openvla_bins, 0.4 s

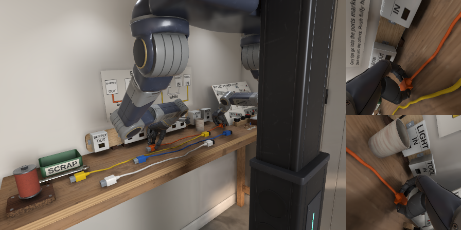R 317 63 1268, 42 78 46, -60 -14 78, 25, tips 15 27 124, 24 66 125, 6 67 125, -10 41 57, -22 41 52. L -95 153 966, -32 94 -8, 60 13 -79, 25, tips 15 -25 124, 24 -65 126, 6 -66 125, -10 -40 59, -21 -40 53. Base. Camera 1250, -6 -98 -21

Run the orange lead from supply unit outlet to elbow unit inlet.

124 92 104 128 128 128 27 127 124 130 128 130 129 128 129 128 127 129 127 128 129 127 126 93 120 128 128 128 27 127 131 129 128 127 129 128 126 128 128 128 127 128 127 127 128 128 128
